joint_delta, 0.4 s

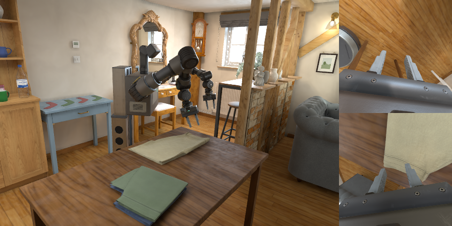R joints 130 12 -133 141 -53 -15 123, 435 -181 123, 37 -4 -93, -92 10 -37, 46. L joints 112 41 -117 99 -68 5 51, 583 324 118, 21 -2 -98, 97 -11 21, 46. Torso joints 636. Base. Camera 403 -1624 612, -9 96 -28, 99 10 3

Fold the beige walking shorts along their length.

R500503500500500500497500 L499498500499500500501500 B500500381
